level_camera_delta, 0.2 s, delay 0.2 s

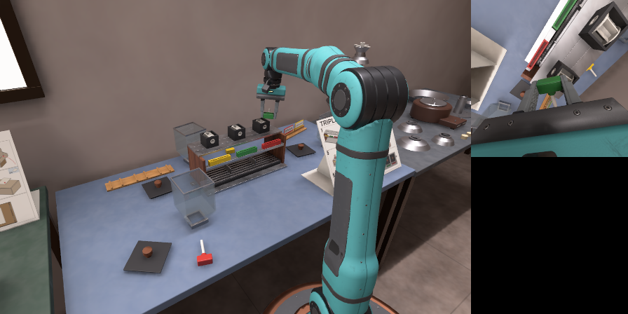R 134 429 1087, -5 100 1, -99 -5 16, 43. Base. Camera 668, 0 50 86, 100 1 0

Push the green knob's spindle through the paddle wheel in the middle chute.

R510503404499432504490 B500500500
